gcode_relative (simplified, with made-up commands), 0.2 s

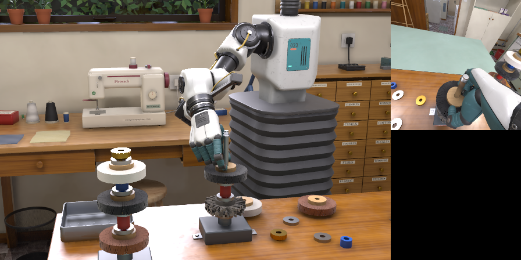R 581 -468 174, 20 36 -91, 88 -48 0, 33, tips 15 13 109, 15 80 110, 6 44 74, -10 40 66, -22 39 60. Base. Camera 1610 -899 551, -92 31 -25, 32 95 0

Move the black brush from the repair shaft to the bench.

G91 G1 X0.3 Y0.1 Z-6.9 A0.0 B0.0 C0.0 S33.2
